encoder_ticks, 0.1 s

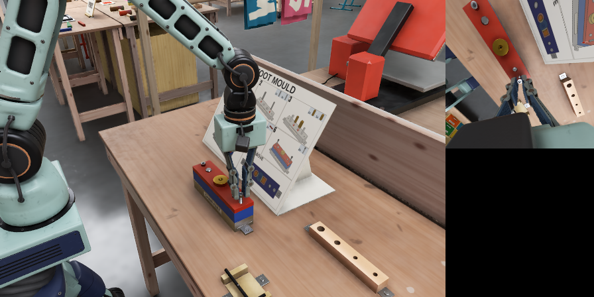R joints 13 21 -9 114 4 46 -99, 434 -153 992, -1 -1 -100, 97 -25 -1, 12. Torso joints 394. Base. Camera 82 -696 1506, 42 74 -53, 86 -52 -4
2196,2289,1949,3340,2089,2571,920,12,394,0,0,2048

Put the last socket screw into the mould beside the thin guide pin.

2197,2300,1951,3349,2091,2551,920,0,394,0,0,2048
